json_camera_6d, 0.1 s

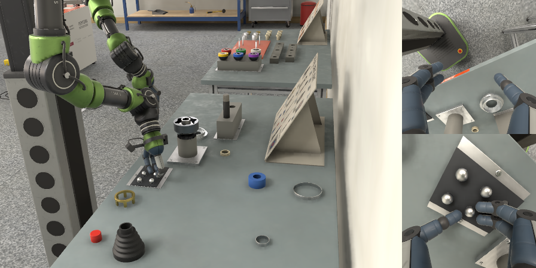R -141 131 1419, 4 91 41, -43 -35 83, 21, tips 0 -19 130, 12 18 131, -12 18 131. L -209 -96 1705, 5 91 41, 72 -31 62, 87, tips 0 53 145, 12 -51 147, -12 -51 147. Base. Camera 706, -5 -91 -41
{"right": {"position": [-0.141, 0.131, 1.419], "rotation": [-0.900, 0.215, -0.380, -0.434, -0.355, 0.828], "gripper": 0.021, "thumb": [0.000, -0.019, 0.130], "index": [0.012, 0.018, 0.131], "middle": [-0.012, 0.018, 0.131]}, "left": {"position": [-0.209, -0.096, 1.705], "rotation": [-0.694, -0.266, 0.669, 0.718, -0.315, 0.621], "gripper": 0.087, "thumb": [0.000, 0.053, 0.145], "index": [0.012, -0.051, 0.147], "middle": [-0.012, -0.051, 0.147]}, "base": [0.000, 0.000, 0.000]}

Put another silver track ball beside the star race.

{"right": {"position": [-0.141, 0.136, 1.421], "rotation": [-0.900, 0.215, -0.380, -0.434, -0.355, 0.828], "gripper": 0.021, "thumb": [0.000, -0.019, 0.130], "index": [0.012, 0.019, 0.131], "middle": [-0.012, 0.019, 0.131]}, "left": {"position": [-0.210, -0.096, 1.705], "rotation": [-0.694, -0.267, 0.668, 0.718, -0.315, 0.621], "gripper": 0.087, "thumb": [0.000, 0.053, 0.145], "index": [0.012, -0.052, 0.147], "middle": [-0.012, -0.052, 0.147]}, "base": [0.000, 0.000, 0.000]}
